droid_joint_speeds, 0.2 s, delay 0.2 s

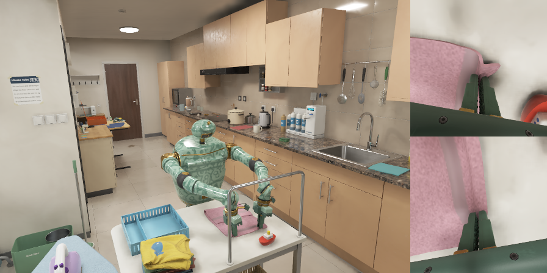R joints 102 8 -97 42 -108 94 -85, 679 -92 16, 0 13 -99, 100 -1 0, 4. L joints 103 4 -100 37 131 -90 -33, 686 68 17, 2 -17 -99, 100 -1 3, 5. Torso joints 198. Base. Camera 1718 -757 824, -87 43 -22, 45 89 -3

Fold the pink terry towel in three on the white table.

[0.09, 0.28, 0.03, 0.62, -0.08, -0.10, 0.42, 0.95, 0.17, 0.31, -0.07, 0.75, -0.15, 0.17, 0.36, 0.94, 0.001, 0.000, 0.000, 0.00]
